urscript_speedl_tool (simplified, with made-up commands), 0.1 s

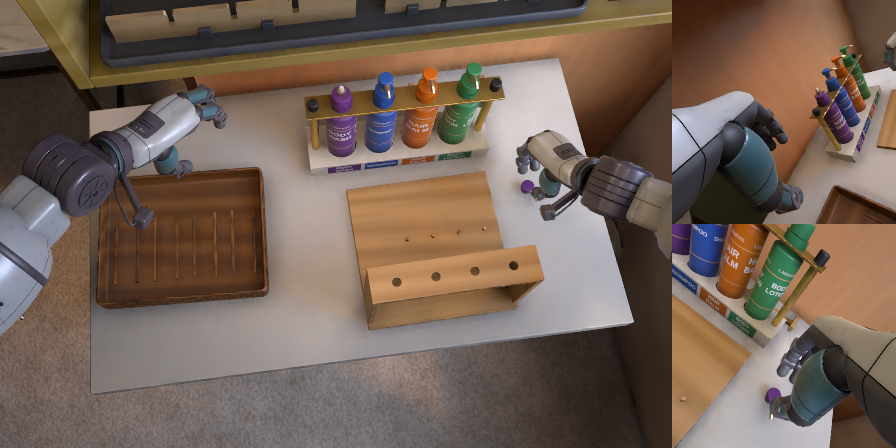R 369 1129 494, 0 100 3, -27 -3 96, 31, tips 21 32 154, 30 84 155, 5 83 154. L -219 927 469, 18 95 26, -54 31 -78, 67, tips 22 -14 153, 30 -102 155, 6 -102 154. Base. Camera 1195, 0 94 34, 100 0 0

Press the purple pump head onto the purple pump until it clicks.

right: speedl(in_tool([-0.003, 0.008, 0.020, 0.00, -0.01, 0.26]), a=5)
right: rq_move(189)
right: set_thumb([0.000, 0.000, 0.000])
right: set_index([0.000, 0.000, 0.000])
right: set_middle([0.000, 0.000, 0.000])
left: speedl(in_tool([0.000, 0.000, 0.000, 0.00, 0.00, 0.00]), a=5)
left: rq_move(111)
left: set_thumb([0.000, 0.000, 0.000])
left: set_index([0.000, 0.000, 0.000])
left: set_middle([0.000, 0.000, 0.000])
set_base([0.000, 0.000, 0.00])
